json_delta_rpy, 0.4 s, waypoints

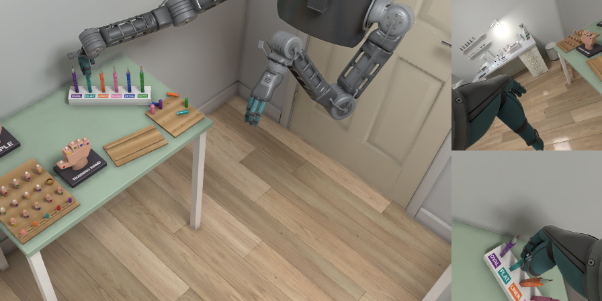R 500 -687 889, 6 9 -99, -53 -84 -11, 5, tips 15 38 124, 24 59 125, 6 57 125, -10 42 56. L 460 -3 1068, 0 0 -100, -100 0 0, 96, tips 15 12 123, 21 -106 124, 4 -106 125, -13 -107 122. Base. Camera 1612 474 2301, -58 -29 -76, -52 85 7

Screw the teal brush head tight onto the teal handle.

{"right": {"position": {"x": -0.8, "y": 0.5, "z": 1.3}, "rotation": {"roll": 0.0, "pitch": 0.1, "yaw": -24.0}, "grip": 0.00, "thumb": {"thumb_x": 1.9, "thumb_y": 9.3, "thumb_z": -2.9}, "index": {"index_x": -1.3, "index_y": -6.2, "index_z": -2.0}, "middle": {"middle_x": 0.3, "middle_y": -3.5, "middle_z": -1.1}, "ring": {"ring_x": 0.0, "ring_y": 1.9, "ring_z": -0.9}}, "left": {"position": {"x": -0.4, "y": -0.2, "z": 0.2}, "rotation": {"roll": -0.1, "pitch": 0.1, "yaw": 0.0}}, "base": {"forward": 0.0, "left": 0.2, "turn_left": 0.0}}
